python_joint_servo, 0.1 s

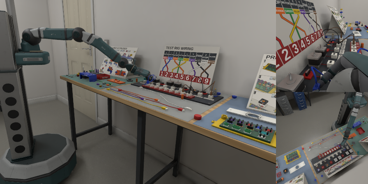R joints 29 80 47 -7 57, 814 -385 44, 71 18 -68, 31 -95 8, 1, tips 16 37 124, 15 61 125, 7 45 62. Torso joints 641. Base. Camera 175 -1449 297, 43 86 -27, 90 -44 3
arm.servo_j([0.515, 1.394, 0.818, -0.118, 0.991])
arm.gripper.move(0.001)
arm.move_thumb(0.016, 0.037, 0.124)
arm.move_index(0.015, 0.061, 0.125)
arm.move_middle(0.007, 0.045, 0.062)
torso.move(0.641)
base.move(0.000, 0.000, 0.000)

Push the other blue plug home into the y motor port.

arm.servo_j([0.512, 1.407, 0.795, -0.096, 0.992])
arm.gripper.move(0.000)
arm.move_thumb(0.018, 0.062, 0.113)
arm.move_index(0.021, 0.034, 0.114)
